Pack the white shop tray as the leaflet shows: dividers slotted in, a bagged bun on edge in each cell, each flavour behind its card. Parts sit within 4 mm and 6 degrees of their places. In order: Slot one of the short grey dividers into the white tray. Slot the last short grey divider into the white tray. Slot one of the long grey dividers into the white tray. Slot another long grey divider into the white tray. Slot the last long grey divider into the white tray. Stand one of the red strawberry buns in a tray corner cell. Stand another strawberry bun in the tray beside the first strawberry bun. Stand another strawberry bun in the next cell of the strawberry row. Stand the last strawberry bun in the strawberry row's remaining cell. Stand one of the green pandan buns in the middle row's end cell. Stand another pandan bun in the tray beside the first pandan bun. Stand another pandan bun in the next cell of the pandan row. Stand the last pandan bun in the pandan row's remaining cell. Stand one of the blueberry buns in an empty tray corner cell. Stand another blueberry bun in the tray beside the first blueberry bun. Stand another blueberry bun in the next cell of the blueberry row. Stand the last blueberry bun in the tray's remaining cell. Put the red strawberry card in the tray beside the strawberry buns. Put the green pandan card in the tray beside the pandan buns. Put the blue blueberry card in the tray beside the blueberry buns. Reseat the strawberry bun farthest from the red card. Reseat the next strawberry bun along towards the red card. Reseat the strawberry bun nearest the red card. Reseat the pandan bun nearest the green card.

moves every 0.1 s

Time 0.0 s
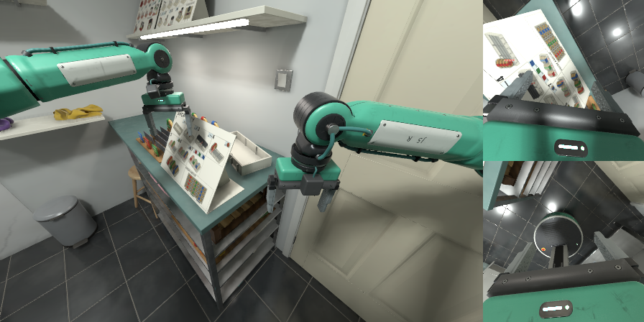C534 R531577314500600500600500499110e623537305 L444558381500600500400500501110e387516307 E499533

R500499499 L500499499
R500498499 L500498499
R500496499e500497501 L500495499e502497502
R500492499e500493501 L500491498e502493502
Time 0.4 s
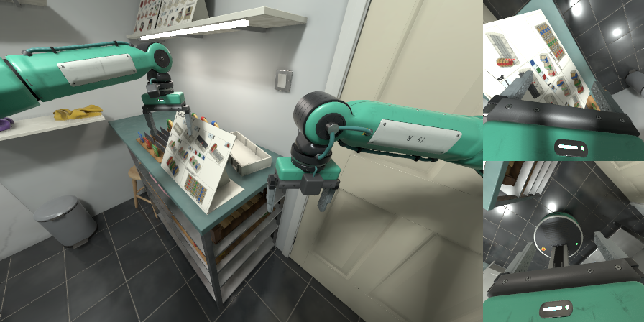C534 R531577314501600500600499499110e622538305 L444558381500600500400500501110e387517307 E499533

R500488498e500490501 L500488498e501489502
R500484498e500487501 L500485498e502487502
R500481499e500483500 L500481499e502483502
R500478499e500480500 L500477499e503481502
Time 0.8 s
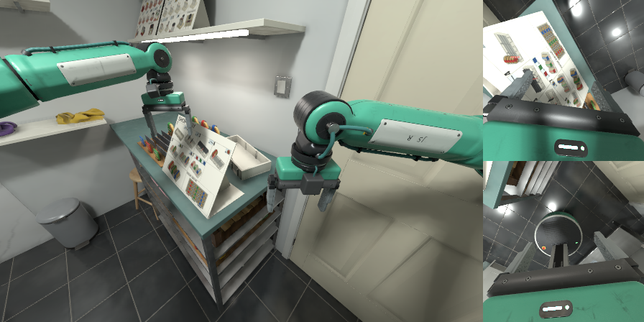C534 R531577314500600500600500499110e622538305 L444558381500600500400500501110e387517307 E499533

R500475499e499479500 L500474499e503480502
R500476499e499480501 L500475498e503481502
R500478499e500482501 L500478499e502481502
R500479499e500481501 L500479499e502481502
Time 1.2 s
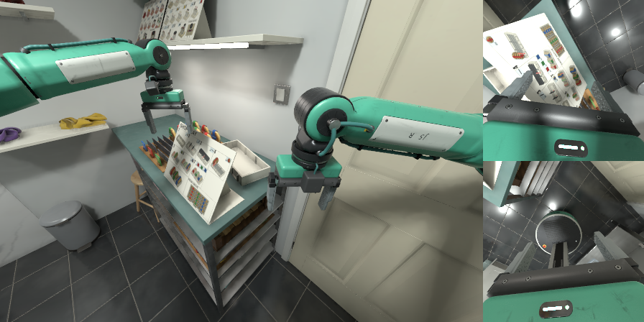C534 R531575314500600500600500499110e622538305 L443557381500600500400500501110e387517307 E499533

R500479499e500481501 L501479499e502481502
R500478499e500481501 L501479498e502481502
R500478499e500480500 L500478498e502481502
R500480499e500481500 L500479499e502481502
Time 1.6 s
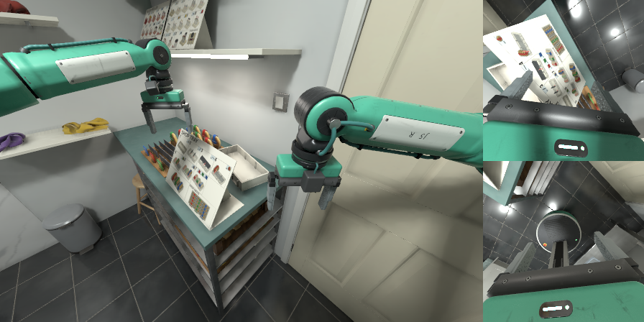C534 R531575314500600500600500499110e622538305 L444556381500600500400500501110e387517307 E499533

R500479498e500482501 L500479499e502481502
R500479498e500481501 L500479499e502481502
R500480499e500481501 L500480498e502481502
R500479499e500481501 L500479498e502481502
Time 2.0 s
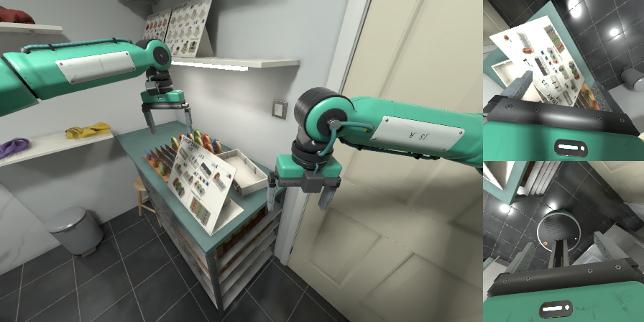C534 R531575314501600500600499499110e622538305 L444557381500600500400500501110e387517307 E499533

R500479499e500481501 L500479499e502481502
R500479499e500481501 L500479499e502481503
R500479499e500481501 L500478499e502481502
R500479499e500480500 L500478499e502480502
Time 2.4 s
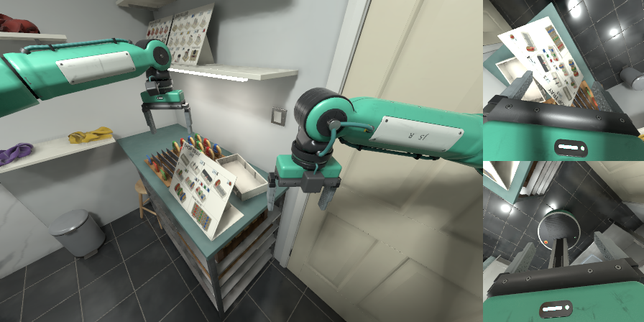C534 R531575314500600500600500499110e622538305 L444557381500600500400500501110e387517307 E499533

R500478498e500480500 L500478498e502480502
R500478498e500481501 L500479498e502481502
R500478498e500481501 L500478498e502481502
R500480499e500481501 L500479499e502481502
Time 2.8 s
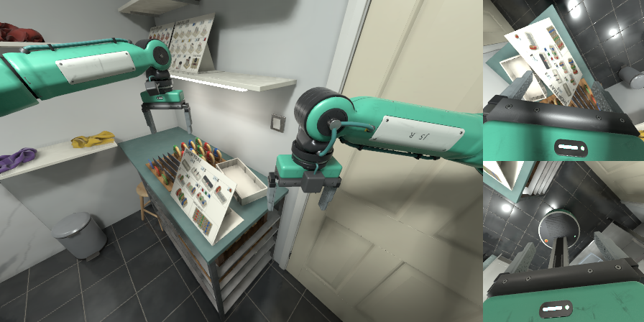C534 R531575314500600500600500499110e622538305 L444557381500600500400500501110e387517306 E499533

R500480499e500481501 L500479499e502481502
R500479499e500481501 L500479499e502481502
R500478499e500481501 L500479498e502480502
R500478498e500480500 L500478498e503480502
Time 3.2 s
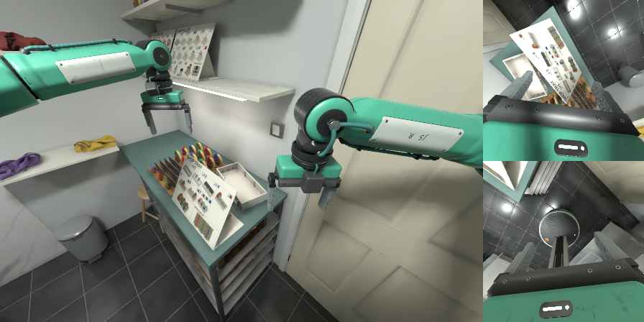C534 R531575314500600500600500499110e622538305 L443557381500600500400500501110e387517306 E499533

R500479498e500481500 L500478498e503481502
R500481499e500483501 L501480498e502483503
R500479499e500481501 L501479499e502481503
R500477499e500479501 L500477499e503479503
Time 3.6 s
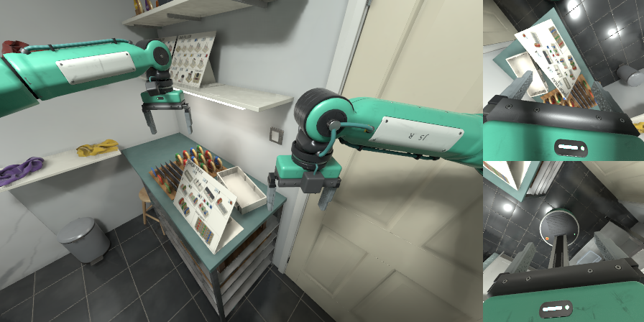C534 R531575314500600500600500499110e622538305 L444557381500600500400500501110e387517306 E499533

R500477498e500480500 L500477498e503479502
R500479498e500482501 L500479498e502482502
R500483498e500483501 L500482498e502483503
R500486499e501484501 L500486499e501484503
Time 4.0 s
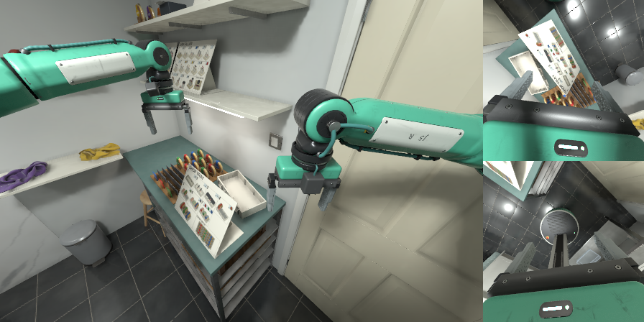C534 R531576314501600500600499499110e622538305 L444557380500600500400500501110e387517306 E499533

R500490499e500490501 L500491499e501489503
R500495499e500496501 L500494499e502495502
hold
L500498498
R500498498
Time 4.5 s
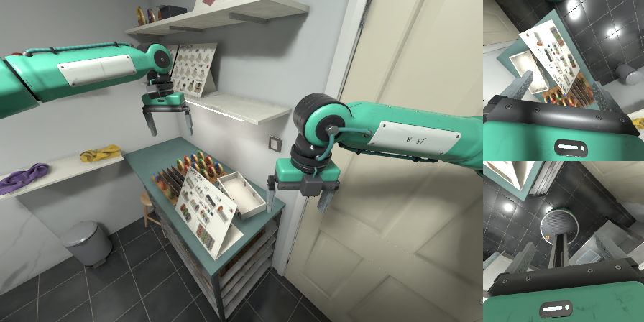C534 R531577314501600500600499499110e623538305 L444559381500600500400500501110e387516306 E499533

hold
hold
L493505491500499500500
L485513482500498500500
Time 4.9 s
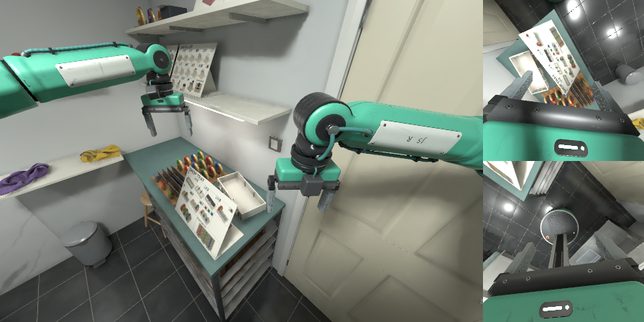C534 R531577314500600500600500499110e622537305 L442559379500600500400500501110e385517305 E499533

L476520472500496500500
L471524466500495500500
L469527464500495500500e464514474
L469527464500495500500e466514472
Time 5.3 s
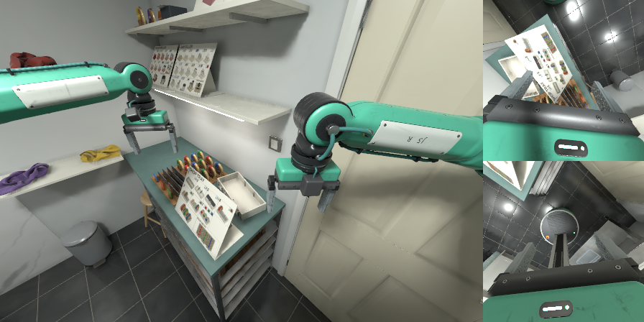C534 R531577314500600500600500499110e623537305 L431570367500600501400500494110e370522296 E499533

L470527464500495500500e467517471
L471527464500496500500e469519470
L470528464499495500500e470522469
L470527464499495500500e472524468
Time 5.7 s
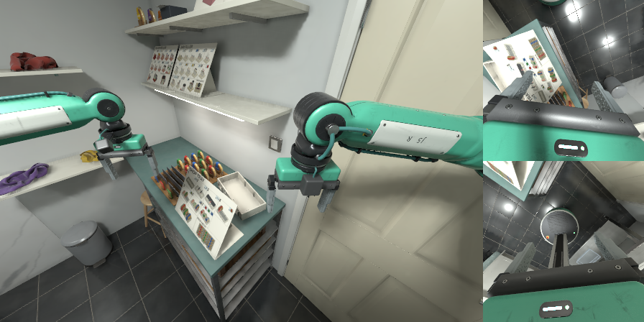C534 R531577314500600500600500499110e623537305 L417583352500600501401500486110e354530281 E499533

L470527464499495500500e475522466
L470527464500495500500
L471527464500495500500
L471527464499495500500
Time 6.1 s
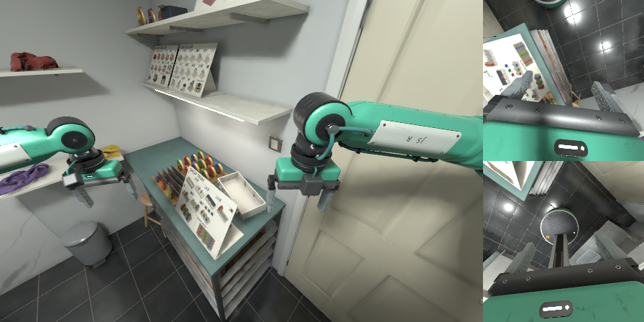C534 R531577314501600500600499499110e623538305 L403595337500600501402500479110e343542265 E499533

L470527464499495500500
L470527464500495501500
L471528464500495501500
L471527464500496500500
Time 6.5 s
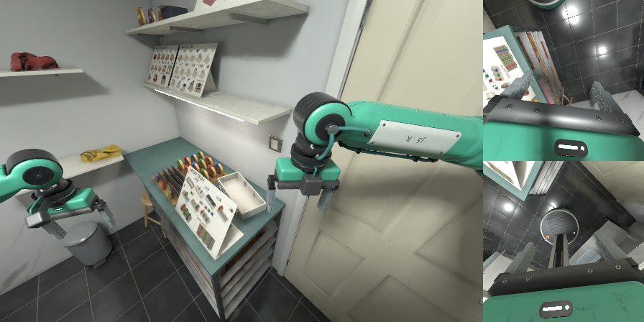C534 R531577315501600500600499499110e623538305 L389608323500600501404500472110e336558245 E499533

L471527464500496500500
L471528464499495501500
L471527464499495501500
L471526464500495500500
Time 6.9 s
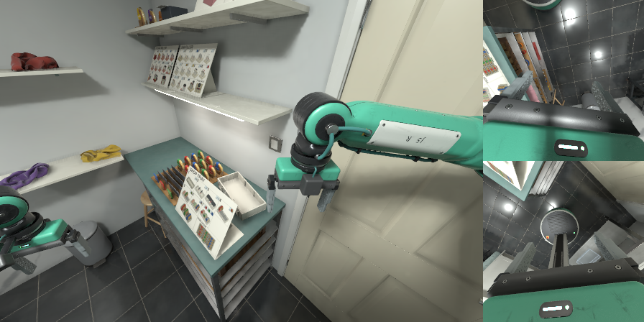C534 R531577315501600500600499499110e623538306 L375621308500600500406500465110e336573223 E499533

L471526465500495500500
L474524468500495501500
L480519475500496501500
L487513482e509511480
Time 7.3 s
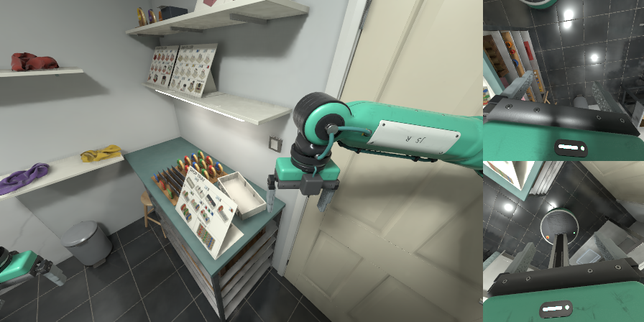C533 R531577315501600500600499499110e623538306 L363632295500600501409500458110e342581204 E499533

L493506490
hold
hold
L502498500500499500500
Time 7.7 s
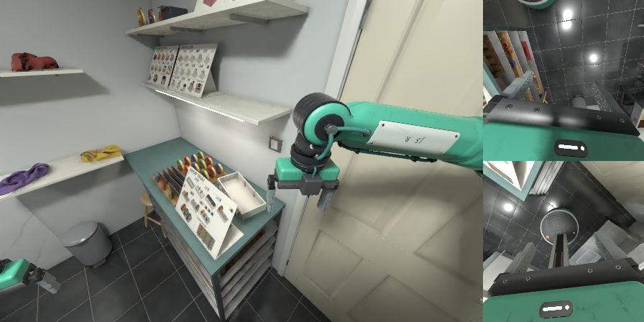C534 R531577315501600500600499499110e623538306 L361634293500600500409500458110e343583201 E499533

hold
L501499499
hold
hold
L502498498
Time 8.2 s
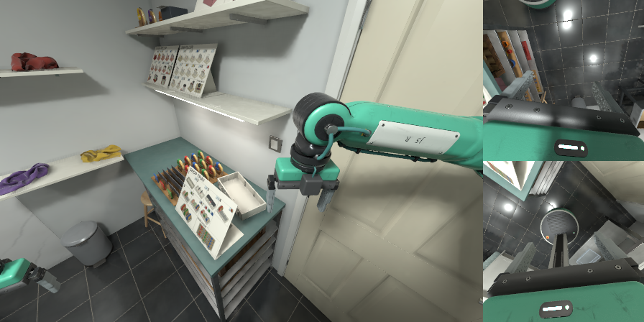C534 R531577315501600500600499499110e623538306 L361634293500600500409500458110e343583201 E499533

hold
L502498498
hold
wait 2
B500501499
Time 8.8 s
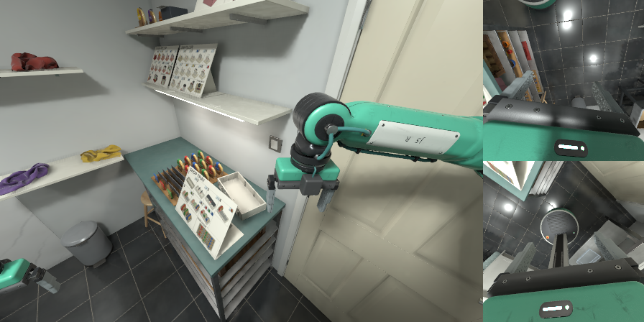C534 R531577315501600500600499499110e623538306 L361633293500600500409500458110e343583201 E499533

B500505495
B500510490
B500516485
B500522480
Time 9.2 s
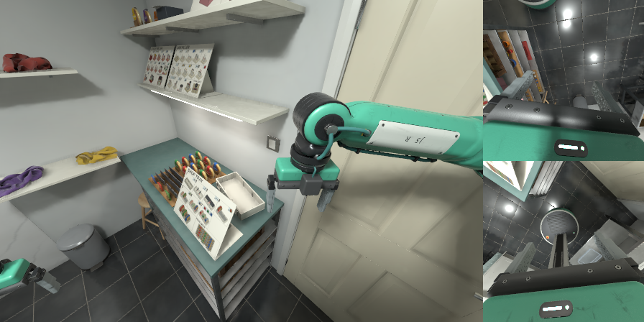C533 R531577315500600500600500499110e622538306 L361633293500600500409500457110e342583201 E499533

B501527475
B501531470
B501536465
B502541460
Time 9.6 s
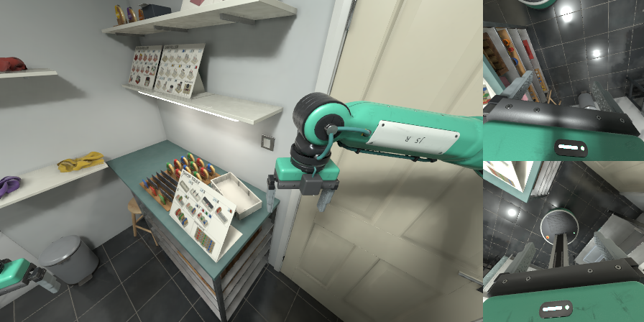C533 R531577315500600500600500499110e623538306 L361633293500600500409500458110e342583201 E499533

B502546456
B502550452
B502554449
B503557446
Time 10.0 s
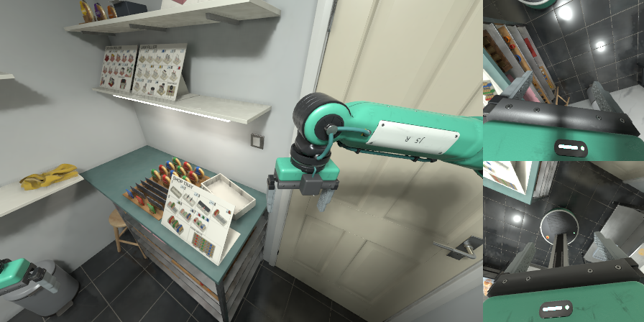C533 R531577315500600500600500499110e622538306 L361633293500600500409500458110e342583201 E499533

B503559443
B504563439
B504565438
B504567436
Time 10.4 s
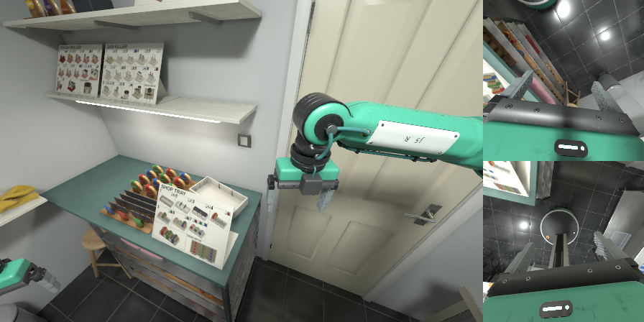C533 R531577315500600500600500499110e623538306 L361633293500600500409500458110e342583201 E499533

B504569434
B504569433
B504570432
B504571432
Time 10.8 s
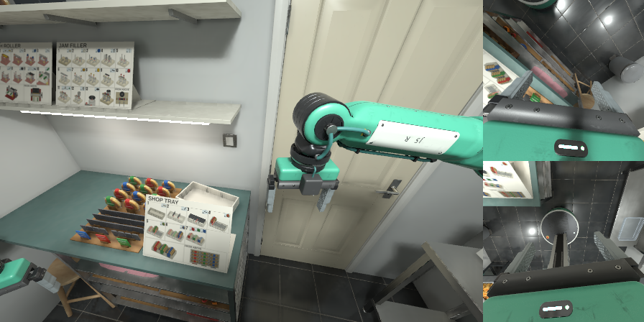C533 R531577315501600500600499499110e623538306 L361633293500600500409500458110e343583201 E499533

B505571432
B505571432
B504568434
B504568435
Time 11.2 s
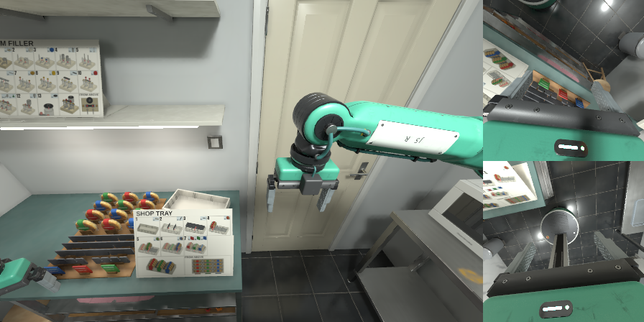C533 R531577315501600500600499499110e623538306 L362634293500600500409500458110e343583201 E499533

B504566437
B503564439
B503561441
B503559443
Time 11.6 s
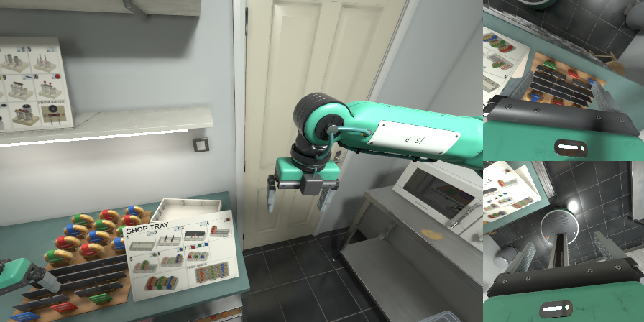C533 R531577315501600500600499499110e623538306 L362633293500600500409500458110e343583201 E499533

B503554448
B503550452
B502547454
B501543459
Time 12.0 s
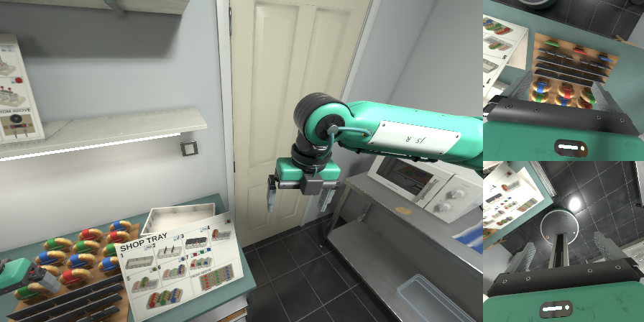C534 R531577315501600500600499499110e624538306 L362633293500600500409500458110e343583201 E499533

B501539463
B501533468
B501528473
B501524478
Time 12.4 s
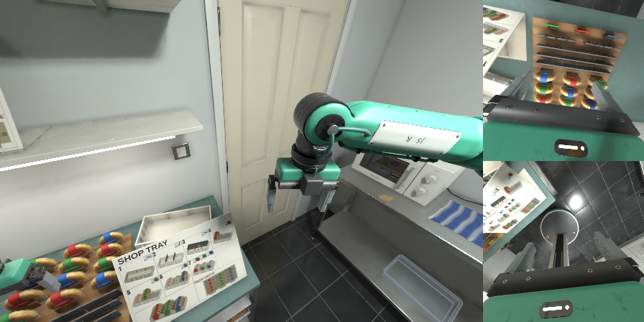C533 R532577315501600500600499499110e624538306 L362633293500600500409500457110e344583201 E499533

B500518482
B500512488
B500507493
hold
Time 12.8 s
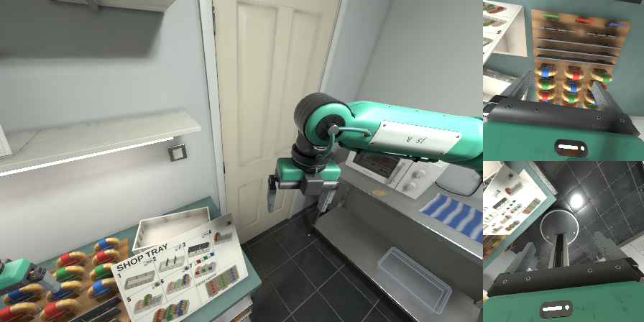C534 R532577315501600500600499499110e624538306 L362633293500600500409500458110e343583201 E499533

hold
hold
hold
hold
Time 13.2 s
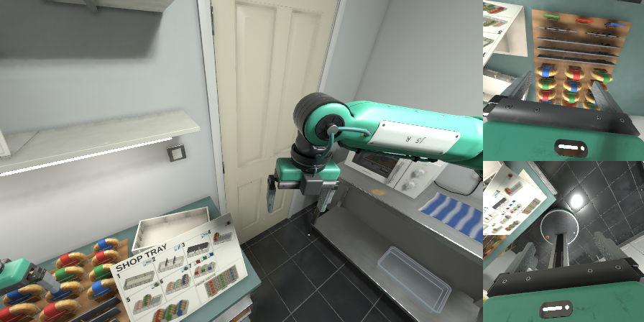C534 R531577315501600500600499499110e623538306 L361633293500600500409500458110e343583201 E499533

hold
hold
hold
E501500
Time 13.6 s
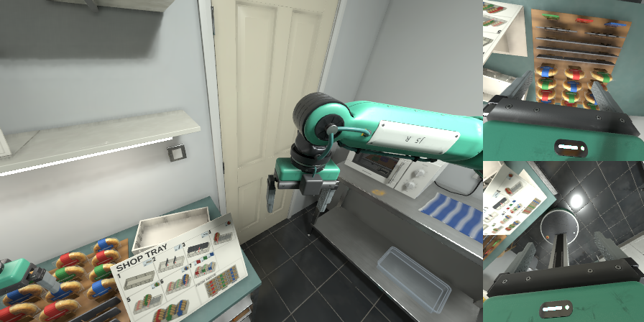C534 R531577315501600500600499499110e623538306 L361633293500600500409500457110e343583201 E499533

E515505
E542515
E572526
E591533
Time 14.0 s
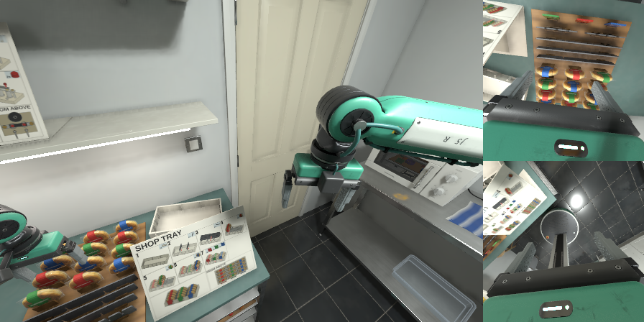C536 R543576310501600500599499485110e633537288 L372632312500600500404500471110e341582223 E507536

E588532
E564523
hold
hold
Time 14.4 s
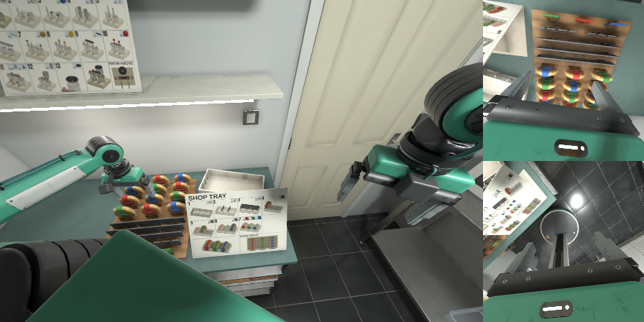C543 R566574293501600500590499456110e644534244 L403630347500600500400500501110e347580273 E525543

hold
hold
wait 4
L500500498500501500500
L499502497500502500500
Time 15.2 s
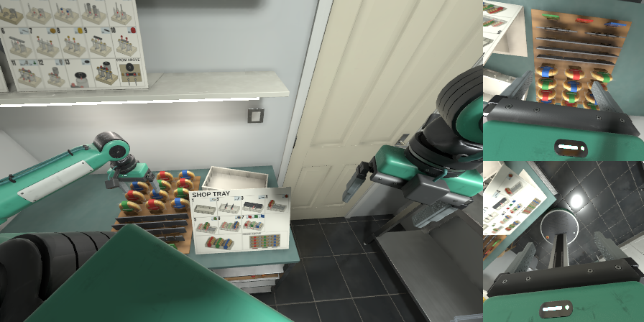C543 R567574292501600500589499454110e645534242 L405630349500600500400500504110e347579275 E526543

L498505496500504499500e499494498
L498506496499505499500e498491499
L498507495499506499500e498490499
L497510494499508499500e498490498
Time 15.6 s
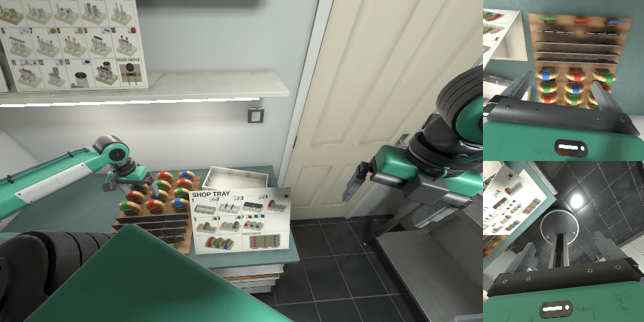C543 R567574292501600500589499454110e645534242 L404633348501600499401501511110e347577274 E526543

L495511493499509498500e498488496
L494512492500510498500e498485495
L494513491500512498500e498484496
L493514491500513498500e498482497
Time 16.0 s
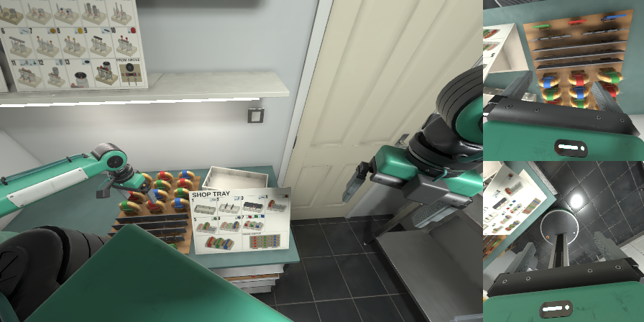C543 R567574292501600500589499454110e645534242 L402639345504600497404504527110e345571271 E526543

L491514491500513499500e498482497
L490515489500514499500e499481498
L489515488500514498500e499479498
L488515488500515498500e498478499
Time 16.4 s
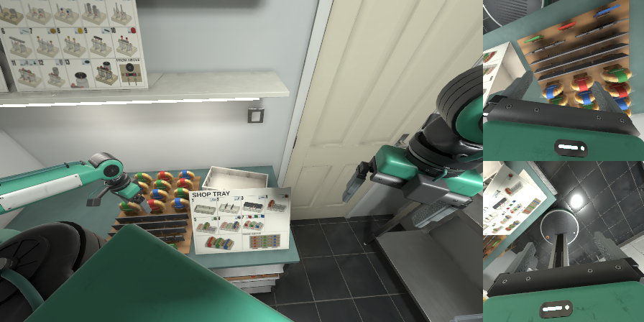C543 R567574292501600500589499454110e645534242 L397646341506600496412507546110e345562269 E526543

L486514488501516499500e501477501
L485514487501516499500e501475502
L485513487501516499500e502477504
L484511488502516500500e502476503
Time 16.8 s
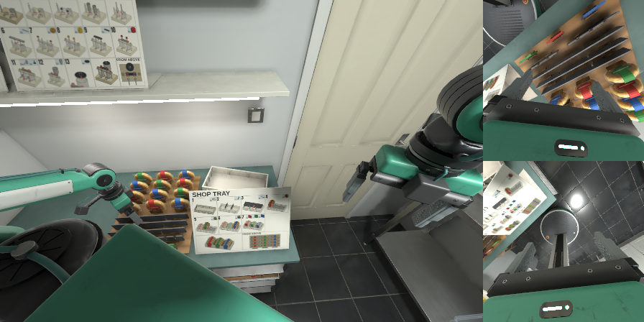C543 R567573292501600500589499454110e645534242 L392652337507600495424508564110e345551269 E526543

L483511487502516500500e503476505
L484510487501516500500e504477509
L483508488502516501500e505477510
L483508488502516501500e505479510
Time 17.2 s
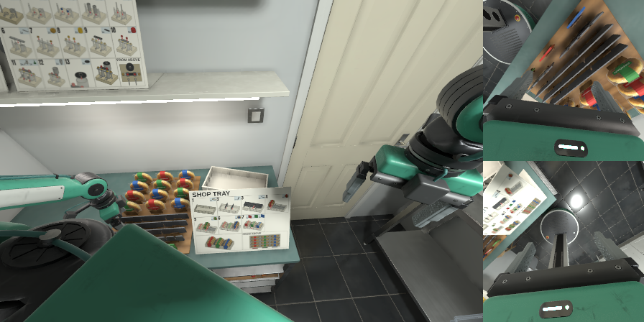C543 R567573292501600500589499454110e645534242 L383658332505600496445506583110e347541272 E526543

L483507488502516501500e505481510
L484505489502516501500e506482512
L485504490501515501500e506483512
L486503491501513501500e506486512
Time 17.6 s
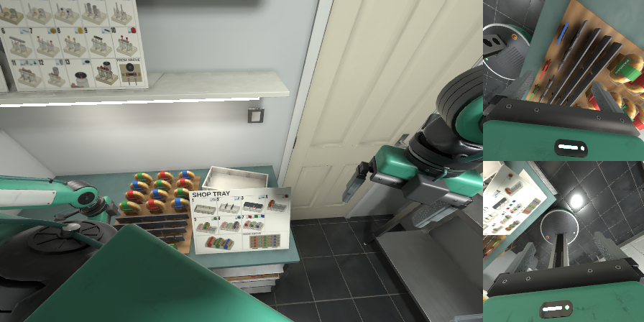C543 R567574292501600500589499454110e645534242 L376661328503600498466503594110e349532277 E526543

L487503491501512501500e505487511
L488502492501512501500e505489511
L489501493501511501500e505491510
L490501494501509501500e505492510
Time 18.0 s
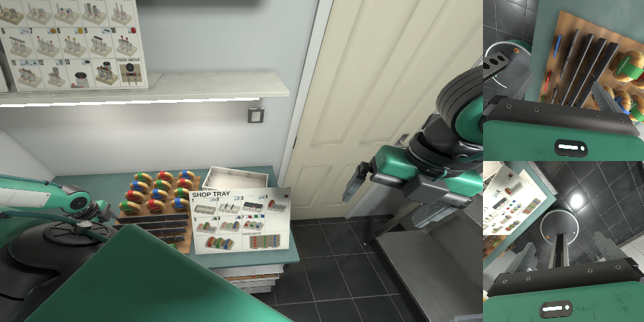C543 R567574292501600500589499454110e645534242 L370663325502600499483502599110e352527281 E526543

L492500495501508501500e504493508
L494500495501507501500e503495506
L495500496501505501500e502497505
L497499497e502497504
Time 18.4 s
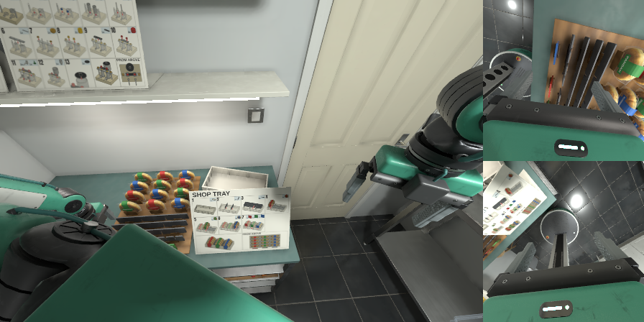C543 R567574292501600500589499454110e645534242 L367663323501600500494500600110e353525284 E526543

L499499498500501501500e501500503
hold
hold
hold
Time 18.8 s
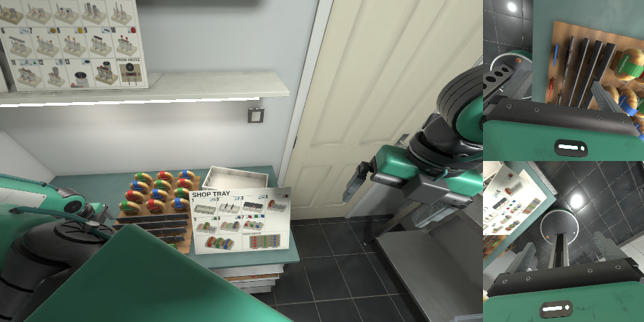C543 R567574292501600500589499454110e645534242 L367663323500600500495500600110e353524284 E526543

L501507500500500500473
L502515502500500499460
L502520505501500499460
L501522506501500500460
